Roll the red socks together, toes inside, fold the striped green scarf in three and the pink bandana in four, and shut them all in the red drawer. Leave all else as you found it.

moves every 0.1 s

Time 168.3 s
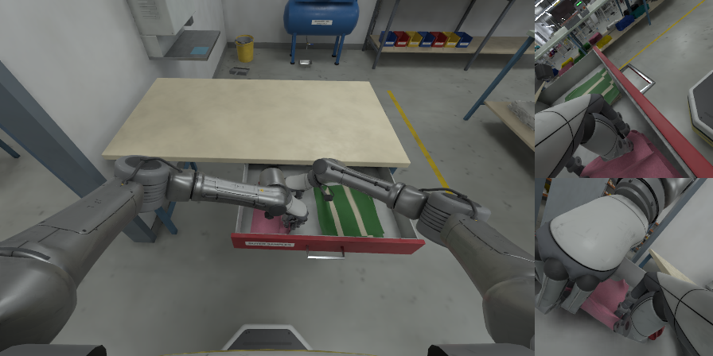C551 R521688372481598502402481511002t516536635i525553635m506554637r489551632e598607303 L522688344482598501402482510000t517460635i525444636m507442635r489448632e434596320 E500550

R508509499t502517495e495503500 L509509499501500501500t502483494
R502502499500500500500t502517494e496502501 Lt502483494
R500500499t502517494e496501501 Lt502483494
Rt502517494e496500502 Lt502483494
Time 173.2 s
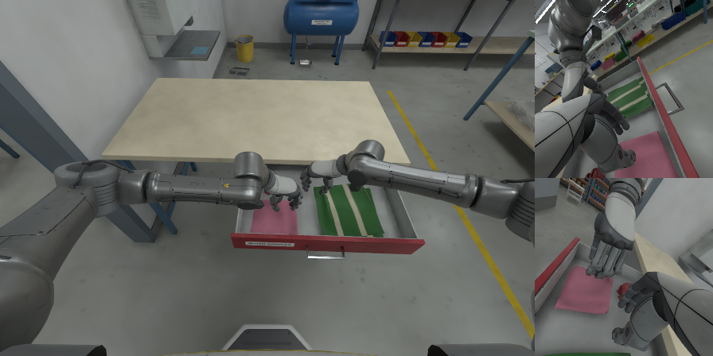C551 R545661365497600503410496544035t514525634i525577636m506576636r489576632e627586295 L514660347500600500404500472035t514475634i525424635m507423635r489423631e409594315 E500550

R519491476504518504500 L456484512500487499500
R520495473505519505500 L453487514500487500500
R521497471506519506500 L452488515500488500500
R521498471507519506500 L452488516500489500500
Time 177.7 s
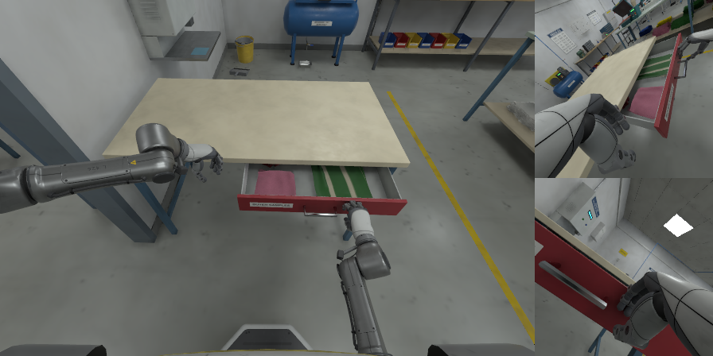C551 R578688359503576565504435576023t515530634i525571635m507568635r489572632e561648223 L453645370500600500432500427035t514475634i525424635m507423635r489423631e370577295 E500550

R502498557m500513503
R503497556m500512503
R503497555
R503496551m500512502
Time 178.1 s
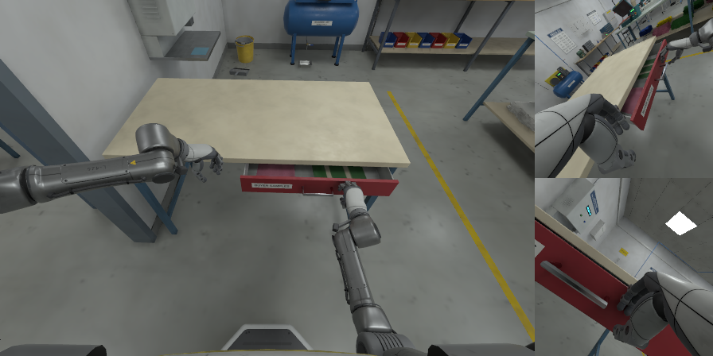C551 R579688382502576565504435576024t515530634i525571635m506571636r489572632e562648246 L453645369500600500432500427035t514475634i525424635m507423635r489423631e370577295 E500550

R503496545
R502496537
R502496529
R502496521
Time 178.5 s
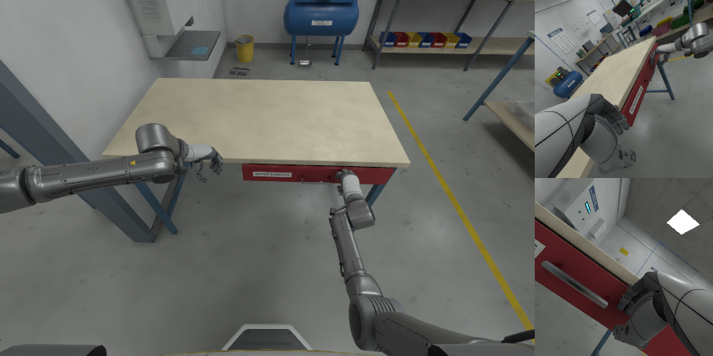C551 R579688396502576564504436576025t515530634i525571635m506572635r489572632e561644262 L453645369500600500432500427035t514475634i525424635m507423635r489423631e370577294 E500550

R502496515m501510502
R502496509
Rm501511503
hold
R501497504
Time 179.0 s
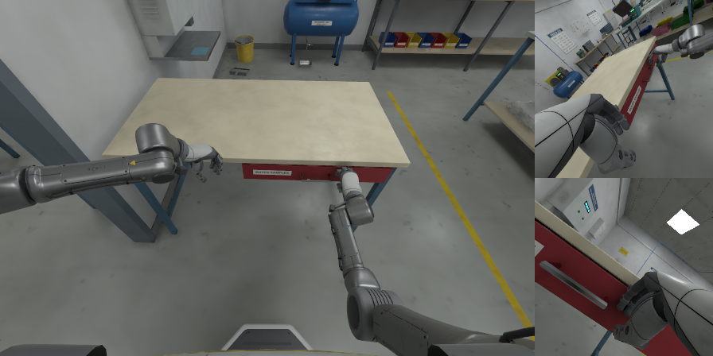C551 R579688399503576565504435576024t515530634i525571635m506569635r489572632e560643266 L453644369500600500432500427035t514475634i525424635m507423635r489423631e370577295 E500550

R501497503m501513503
R501497499
R501496493m501514503
R501494482m501512503
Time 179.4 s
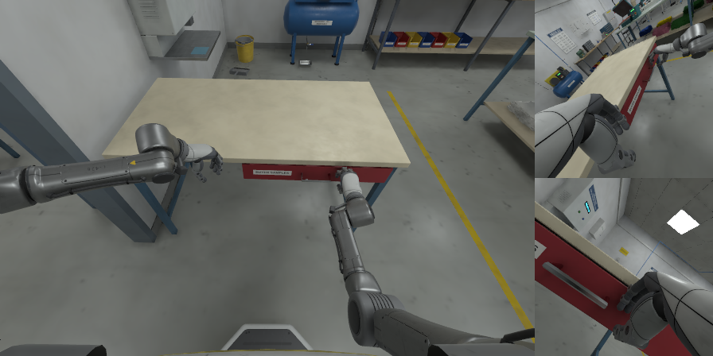C551 R579688397503576565504435576027t515530634i525571635m507576637r489572632e561644264 L453645369500600500432500427035t514475634i525424635m507423635r489423631e370577294 E500550

R501493471m501506501
R501489463m500493498
R500485459m499489497
R500482459
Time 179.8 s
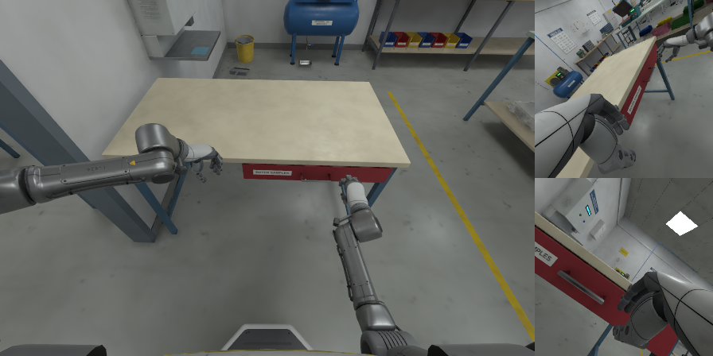C551 R579683380503577564504436577026t515530634i525571635m507574636r489572632e565648246 L453644369500600500432500427035t514475634i525424635m507423635r489423631e370577294 E500550

R500480463m499495499
R499482469
R499485475e513499475
R500490485
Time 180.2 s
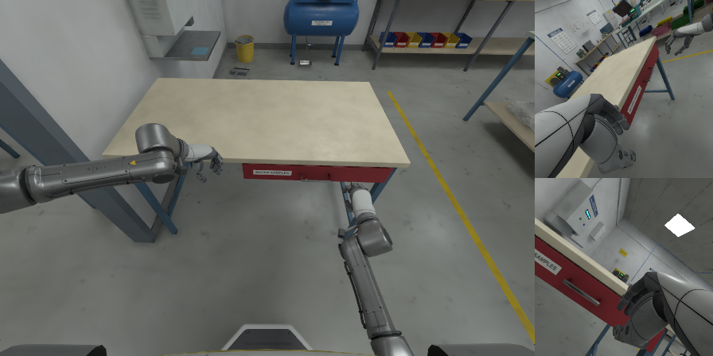C551 R578675367503577564504436577025t515530634i525571635m506571635r489572632e570649231 L453645369500600500432500427035t514475634i525424635m507423635r489423631e370577294 E500550

hold
hold
hold
R501499499
hold
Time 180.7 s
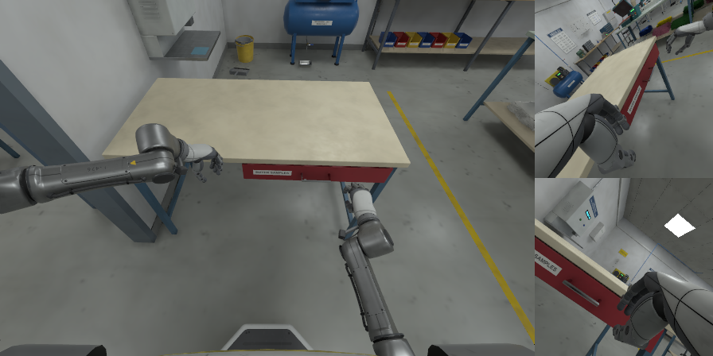C551 R578675367503577564504436577025t515530634i525571635m506571635r489572632e571648229 L453645369500600500432500427035t514475634i525424635m507423635r489423631e370577294 E500550

R501499499
R502499499
hold
R501499499
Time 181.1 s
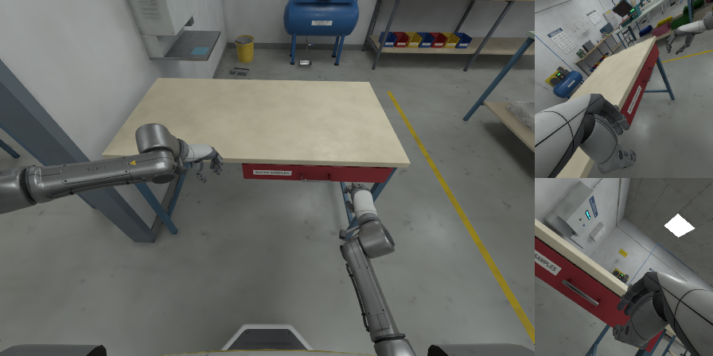C551 R578675367503577564504436577025t515530634i525571635m506571635r489572632e572648229 L453645369500600500432500427035t514475634i525424635m507423635r489423631e370577294 E500550

hold
hold
hold
hold
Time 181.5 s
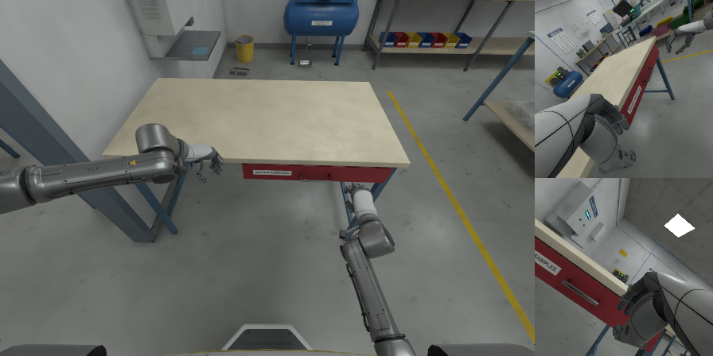C551 R578675367503577564504436577025t515530634i525571635m506571635r489572632e572648229 L453645369500600500432500427035t514475634i525424635m507423635r489423631e370577294 E500550

hold
hold
hold
hold
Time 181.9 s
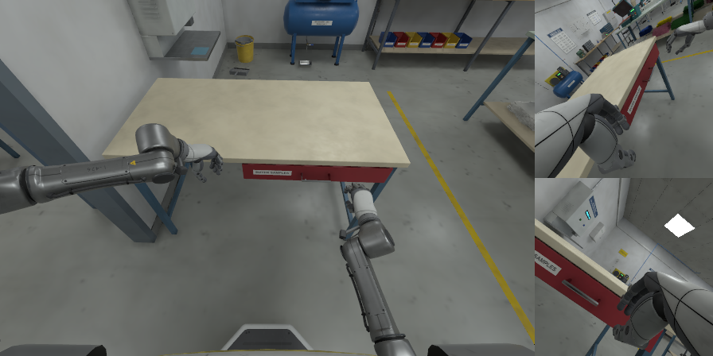C551 R578675367503577564504436577025t515530634i525571635m506571635r489572632e572648229 L453645369500600500432500427035t514475634i525424635m507423635r489423631e370577294 E500550

done
